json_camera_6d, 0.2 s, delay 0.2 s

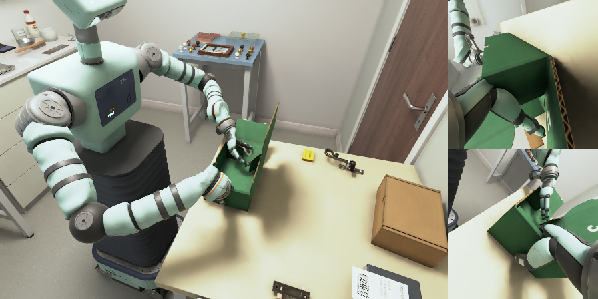R 0 163 837, 6 79 61, 37 -59 72, 5, tips 13 32 102, 18 49 104, 3 51 103. L 88 22 976, 81 56 19, 25 -62 75, 81, tips 12 8 104, 17 -87 105, 4 -88 106. Base. Camera 677, 1 -77 -63
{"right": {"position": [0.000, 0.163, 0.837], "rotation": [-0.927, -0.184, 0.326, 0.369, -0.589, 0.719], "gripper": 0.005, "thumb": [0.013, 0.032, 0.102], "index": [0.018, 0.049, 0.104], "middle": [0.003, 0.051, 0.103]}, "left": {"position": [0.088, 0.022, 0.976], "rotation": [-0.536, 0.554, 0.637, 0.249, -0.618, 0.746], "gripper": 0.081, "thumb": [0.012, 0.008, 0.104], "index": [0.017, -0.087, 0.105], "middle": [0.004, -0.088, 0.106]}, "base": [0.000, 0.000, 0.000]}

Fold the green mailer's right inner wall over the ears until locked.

{"right": {"position": [0.003, 0.168, 0.840], "rotation": [-0.925, -0.191, 0.329, 0.377, -0.580, 0.722], "gripper": 0.000, "thumb": [0.013, 0.034, 0.102], "index": [0.018, 0.047, 0.104], "middle": [0.003, 0.050, 0.103]}, "left": {"position": [0.087, 0.018, 0.976], "rotation": [-0.558, 0.547, 0.624, 0.240, -0.613, 0.753], "gripper": 0.078, "thumb": [0.013, 0.007, 0.104], "index": [0.018, -0.079, 0.105], "middle": [0.004, -0.081, 0.105]}, "base": [0.000, 0.000, 0.000]}
